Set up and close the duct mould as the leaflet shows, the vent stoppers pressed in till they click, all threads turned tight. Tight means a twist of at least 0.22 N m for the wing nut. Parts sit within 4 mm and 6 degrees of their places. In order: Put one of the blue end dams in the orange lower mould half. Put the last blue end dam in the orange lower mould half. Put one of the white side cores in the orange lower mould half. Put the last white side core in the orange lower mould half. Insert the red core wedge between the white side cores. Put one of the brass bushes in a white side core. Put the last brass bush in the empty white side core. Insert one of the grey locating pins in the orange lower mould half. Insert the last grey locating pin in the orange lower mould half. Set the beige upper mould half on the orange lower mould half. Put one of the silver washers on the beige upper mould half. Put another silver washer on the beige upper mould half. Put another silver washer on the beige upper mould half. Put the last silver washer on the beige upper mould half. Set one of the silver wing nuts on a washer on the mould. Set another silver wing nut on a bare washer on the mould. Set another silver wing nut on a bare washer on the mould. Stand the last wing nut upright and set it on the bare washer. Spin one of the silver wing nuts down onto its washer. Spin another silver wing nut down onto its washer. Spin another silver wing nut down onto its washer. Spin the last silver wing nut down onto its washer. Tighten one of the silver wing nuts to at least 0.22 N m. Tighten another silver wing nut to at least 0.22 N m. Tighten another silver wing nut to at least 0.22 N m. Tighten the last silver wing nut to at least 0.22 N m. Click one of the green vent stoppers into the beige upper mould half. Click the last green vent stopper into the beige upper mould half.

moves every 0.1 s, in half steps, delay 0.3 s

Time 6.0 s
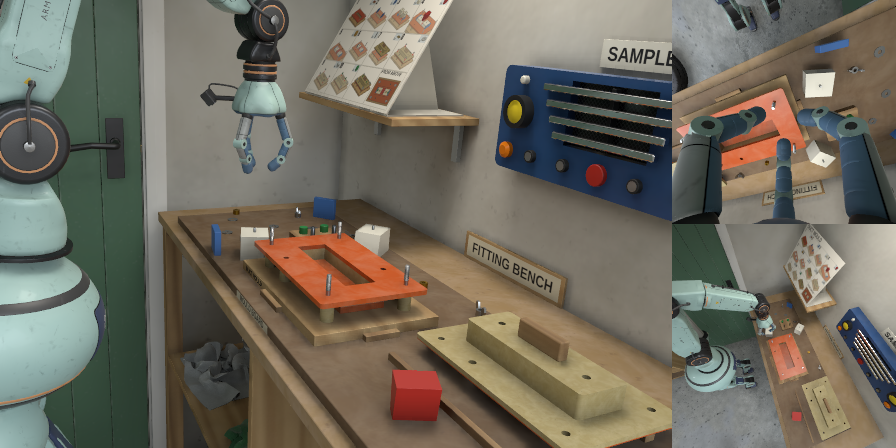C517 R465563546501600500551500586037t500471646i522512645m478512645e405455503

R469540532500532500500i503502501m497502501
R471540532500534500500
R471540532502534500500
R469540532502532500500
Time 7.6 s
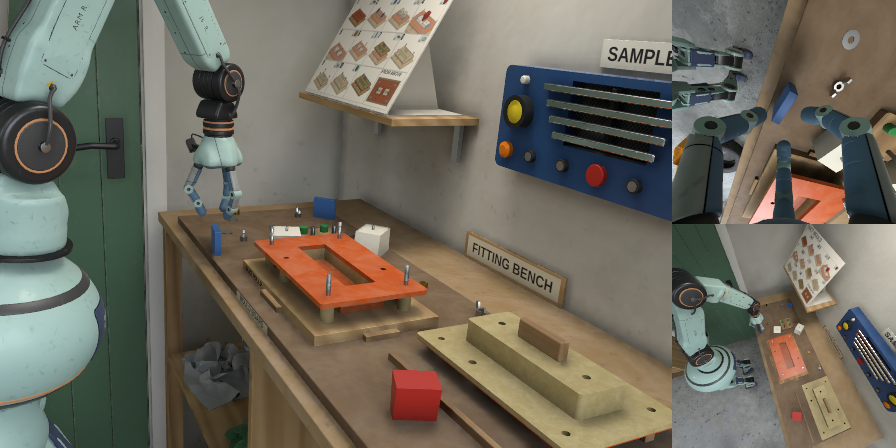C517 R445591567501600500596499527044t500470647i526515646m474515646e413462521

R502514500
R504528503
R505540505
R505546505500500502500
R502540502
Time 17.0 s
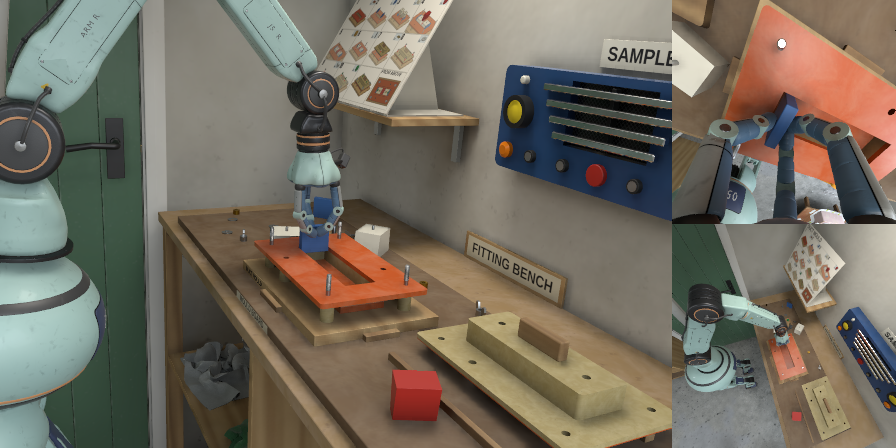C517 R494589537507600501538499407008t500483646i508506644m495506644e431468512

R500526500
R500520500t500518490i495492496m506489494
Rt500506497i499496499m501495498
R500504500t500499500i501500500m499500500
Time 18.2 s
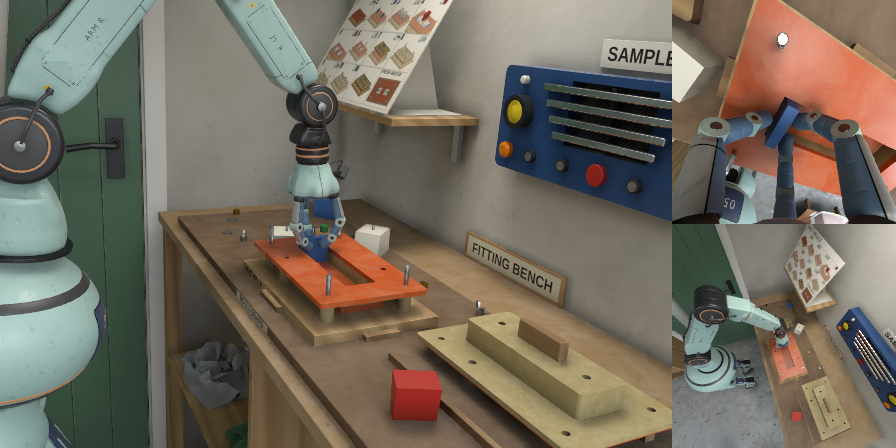C517 R494595537507600501538499407032t500474645i520511645m480513646e434470513

R500502500t500511497i486492494m513492495
Rt500518493i478487488m520488489
R500498500t500518492i481489488m520488488
R500480500t500494503i512507505m488506505
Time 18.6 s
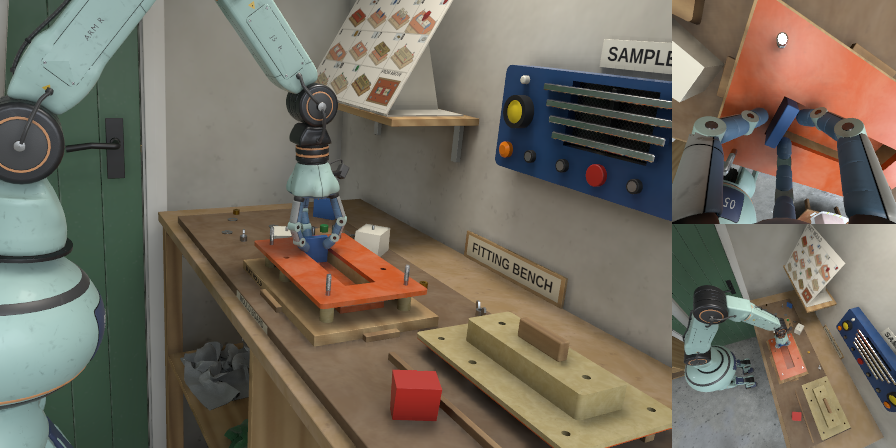C517 R494595537507600502538499407028t500474646i517510645m482510645e434470513

R501460506500502500500t500488504i523511508m477511508
R503450533504508501500t500485504i527513508m474513508
R504450563506514499500t500492501i513506502m488506502
R506472592508520499500t500499500i502501500m499501500
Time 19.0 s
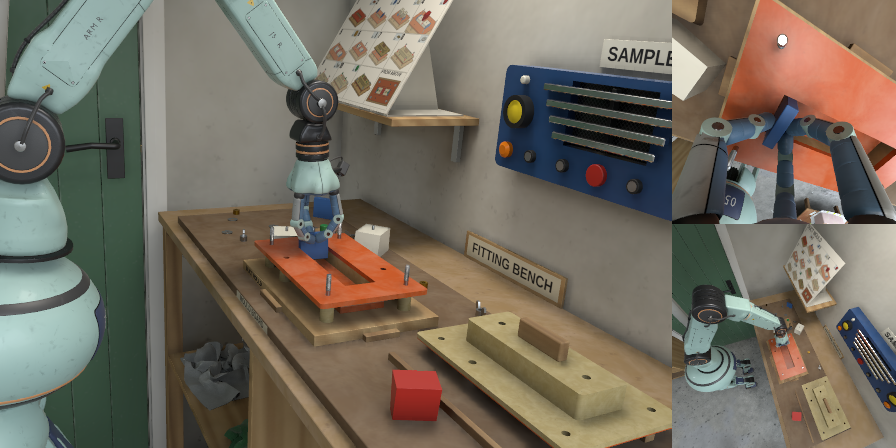C517 R494591537507600501537499407026t500476646i517510645m483510645e432468512

R505496610510524500500i496498499m503498499
R506510616512526502500m503498499
R506512616512526500500m502499499
R506512616512526500500
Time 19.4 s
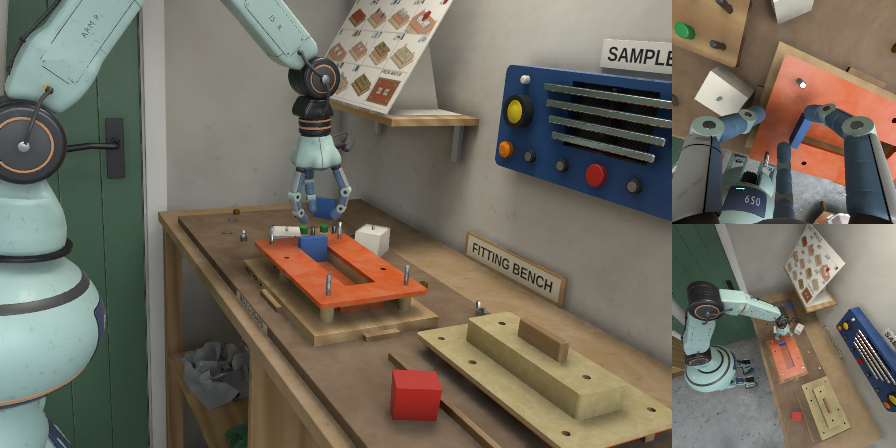C517 R495584556508600506524504403048t500469647i528516647m472516647e431469517

R506510614512526500500
R506512616514526502500
R506512618514526502500
R506512618514524502500
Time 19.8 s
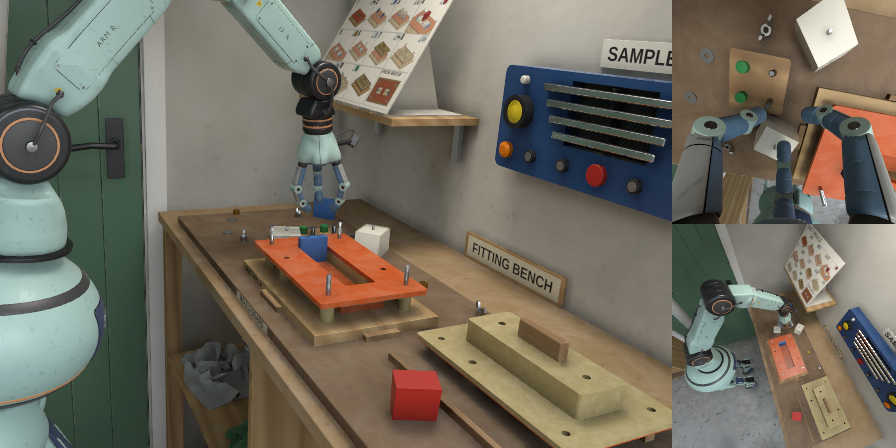C517 R497586581509599512504512401045t500469647i526515647m474515646e435476528

R506510618514524502500
R506512616514526502500
R506512614514526502500
R507510610514524502500
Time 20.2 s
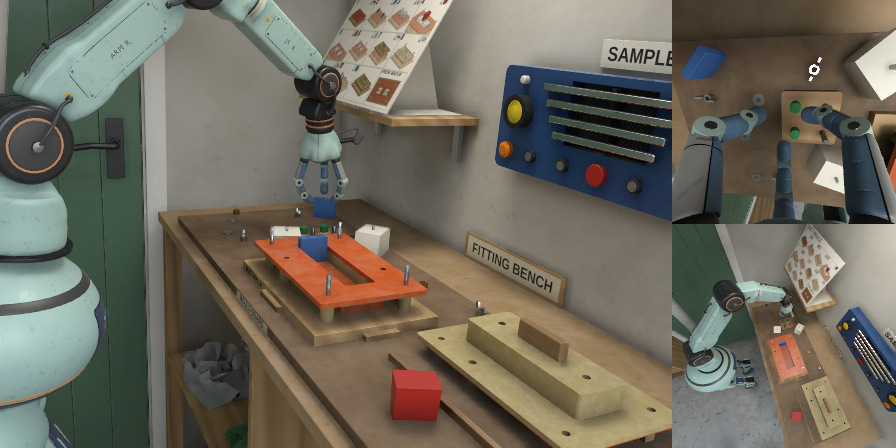C517 R498589607510598520486521403045t500469647i526515647m474515646e438487540

R506510602512520504500
R504508578510516504500
R504506551508512501500
R502500525
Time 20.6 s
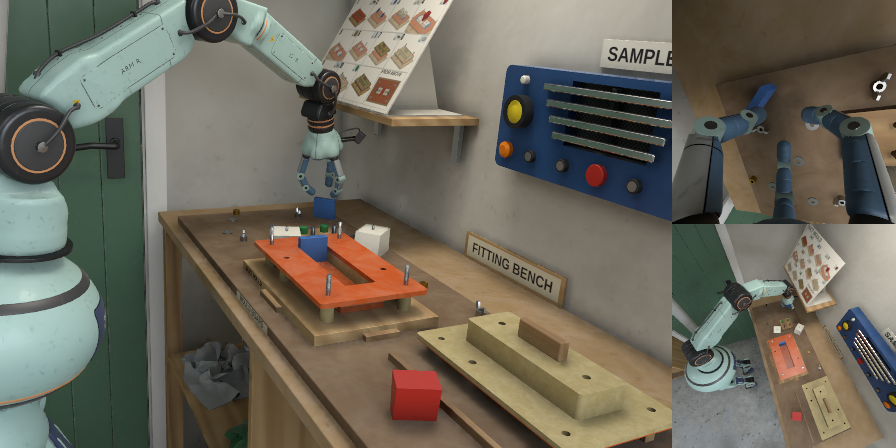C517 R499591633511596527467529410045t500469647i526515647m474515646e439501552

hold
hold
hold
hold
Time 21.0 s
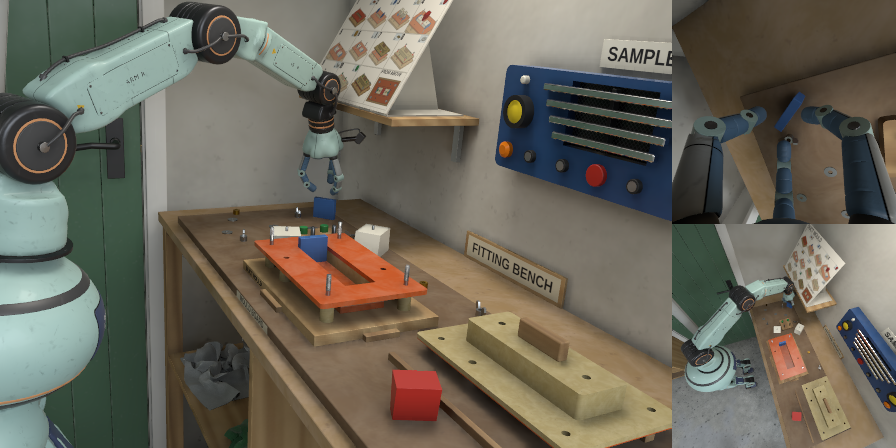C517 R499591638512595528463531412045t500469647i526515647m474515646e440506555

R500512500
R500526500
R498536500
R498540500
R500534500500502500500
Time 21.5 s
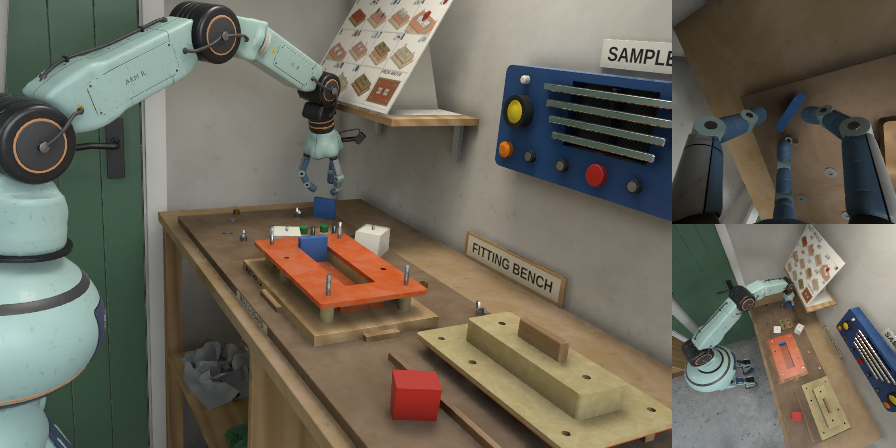C517 R499593637512595529463531412045t500469647i526515647m474515646e440507556

R500524500
R500512500
hold
hold
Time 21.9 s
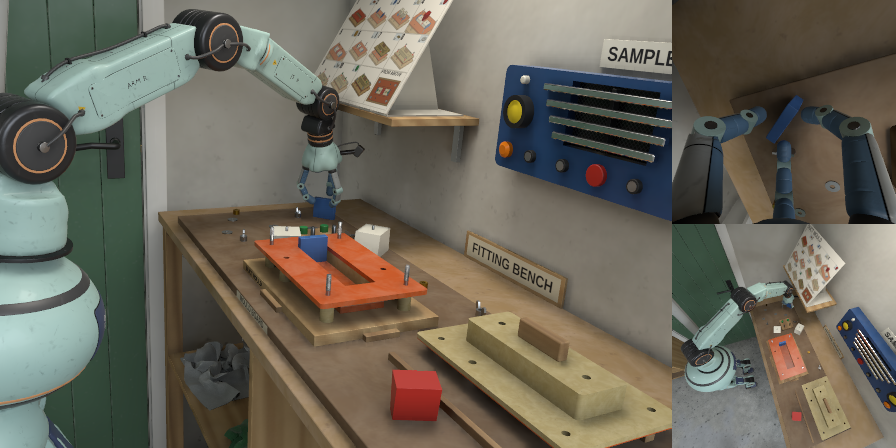C517 R499600637512595529463531413045t500469647i526515647m474515646e441510557

Rt500506500i495497500m504498500
hold
Rt500506500i495497500m504498500
Rt500506500i495497500m504498500
Rt500506500i495497500m504498500
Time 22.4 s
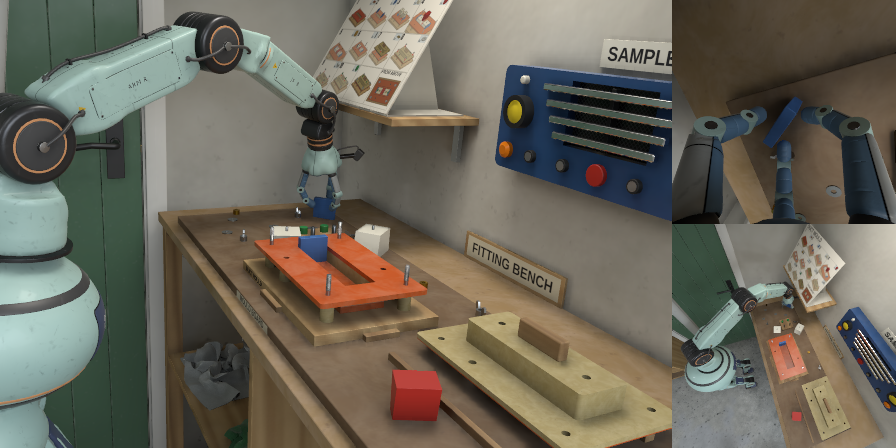C517 R499601637512595529463531413038t500474647i523513647m476514646e441510557

Rt500506500i495497500m504498500
Rt500506500i495497500m504497500
Rt500506500i495497500m504497500
Rt500501499i499499499m504497500
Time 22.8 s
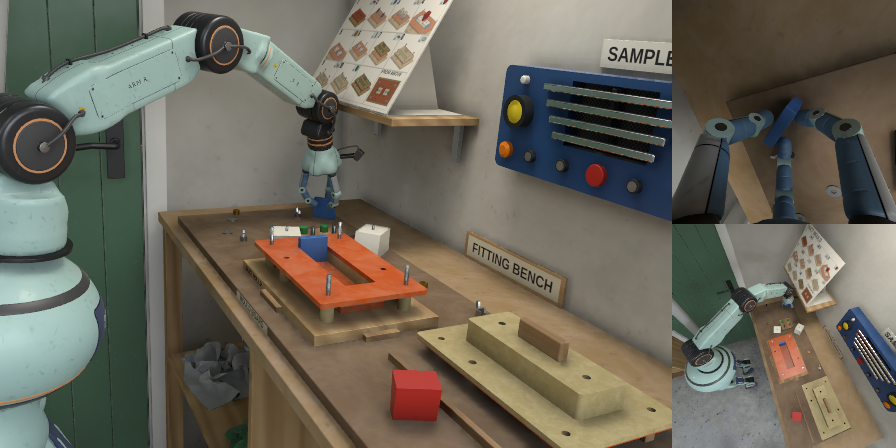C517 R499601637512595529463531413027t500480647i518511647m480512647e441510557

Rm505497500
Rm505496499
Rm505496499
Rm506496499
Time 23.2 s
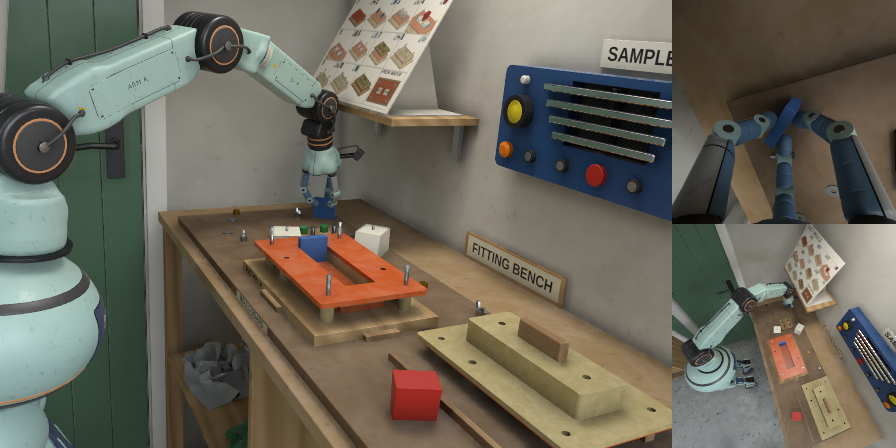C517 R499601637512595529463531413022t500482648i516510647m483510647e441510557

hold
Rm502498499
Rt500509496i491494496m509493494
Rt500516492i482489490m517488488
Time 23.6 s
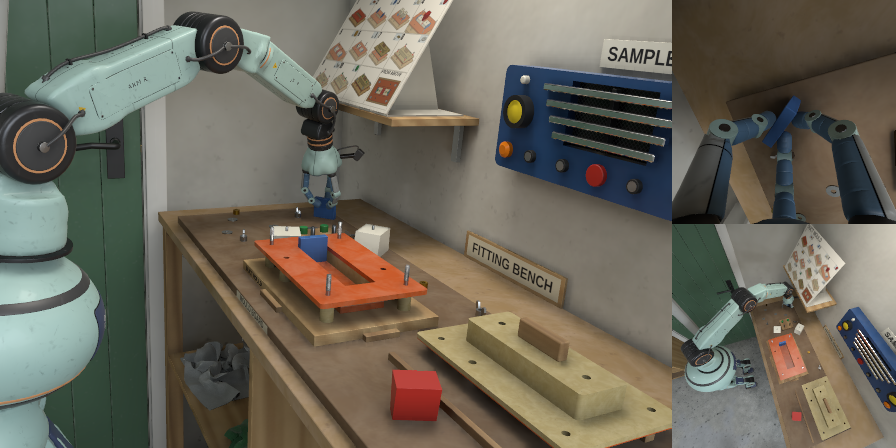C517 R499601637512595529463531413019t500481647i516509646m487508647e441510557

Rt500521489i478487485m522485483
Rt500519490i483488487m519486485
Rt500520490i486489490m516486487
Ri486489489
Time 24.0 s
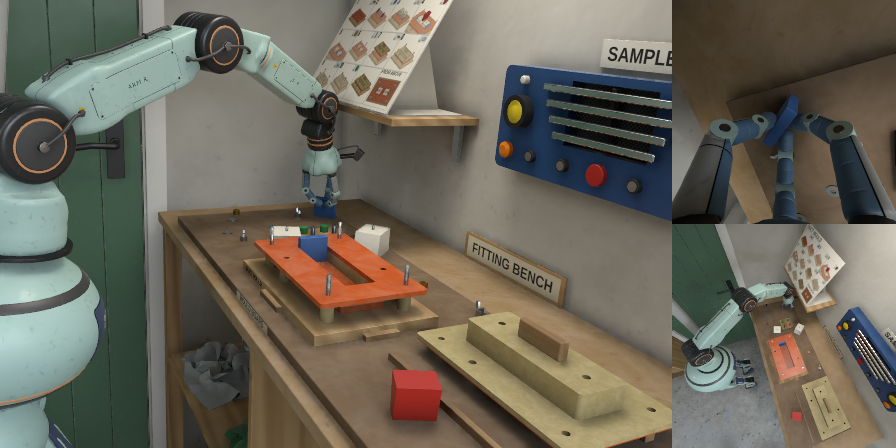C517 R499601637512595529463531413009t500483646i508507643m494507644e441510557

hold
hold
R498492500
R492480497
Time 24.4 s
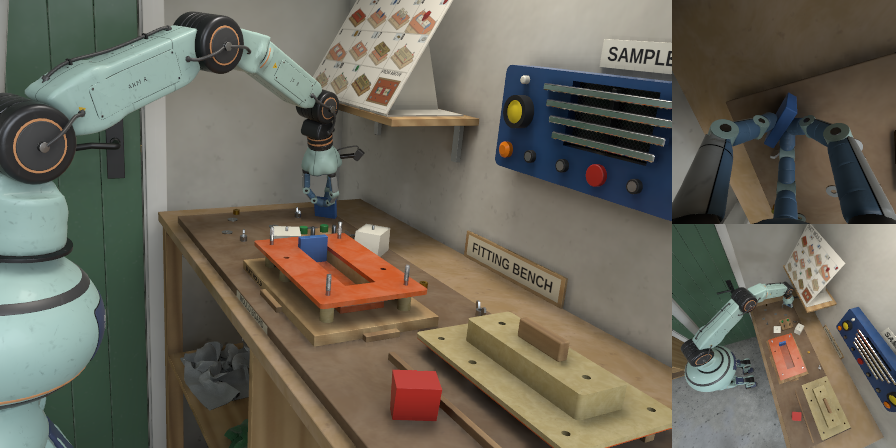C517 R499601637512595529463531413008t500484646i507507643m495508644e441510557

R477464490
R459452479
R438434468t500519490m515484487
R430426459498498500500
